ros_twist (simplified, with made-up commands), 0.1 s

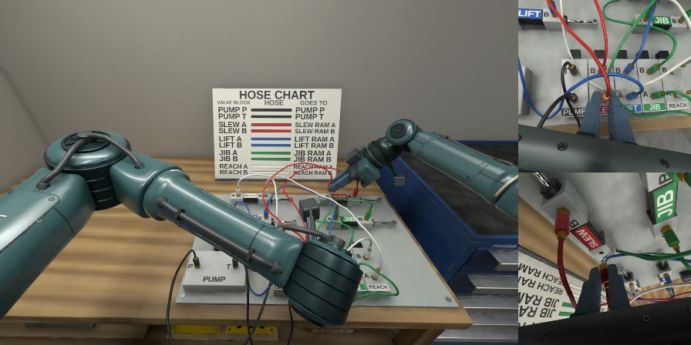R 616 -210 960, 16 57 -80, -96 26 0, 11. L 357 -91 967, 57 -15 -81, -26 -97 -1, 11. Base. Head 0 34. Camera 118 0 1344, 83 0 -56, 0 -100 0

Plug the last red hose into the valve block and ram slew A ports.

right_twist: {linear: {x: 0.005, y: 0.006, z: -0.037}, angular: {x: 0.00, y: 0.00, z: 0.00}}
right_gripper: {position: 0.000}
left_twist: {linear: {x: 0.008, y: 0.002, z: -0.038}, angular: {x: 0.00, y: 0.00, z: 0.00}}
left_gripper: {position: 0.000}
cmd_vel: {linear: {x: 0.000, y: 0.000}, angular: {z: 0.00}}
head: {pan: 0.00, tilt: 0.00}
